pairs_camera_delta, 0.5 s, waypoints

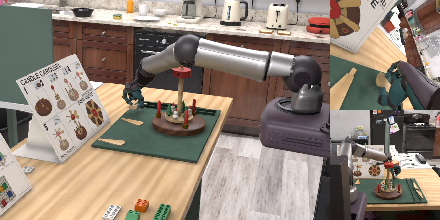R -124 -14 1979, 16 83 54, -76 -24 60, 18, tips 17 23 107, 17 68 108, 7 44 64, -10 41 57, -22 41 52. Base. Camera 689, 4 -94 -33

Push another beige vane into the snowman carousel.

position x=+3 y=-16 z=-12 rotation rx=-0.5 ry=-0.5 rz=-0.2 grip=-15 thumb thumb_x=+0 thumb_y=+7 thumb_z=-3 index index_x=+2 index_y=-9 index_z=-4 middle middle_x=+0 middle_y=+1 middle_z=-1 ring ring_x=-1 ring_y=+3 ring_z=-2 little little_x=+0 little_y=+0 little_z=-1
